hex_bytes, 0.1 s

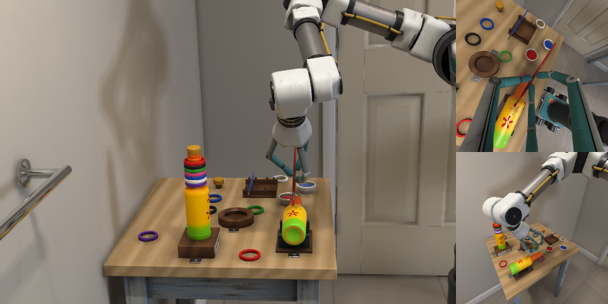R 133 508 1425, 7 81 58, 99 0 -12, 15, tips 0 -6 199, 16 8 199, -16 8 199. Camera 636, -1 30 95, 100 5 0

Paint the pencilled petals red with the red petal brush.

8057FC7E4800800800FFF800800800800800800800800800
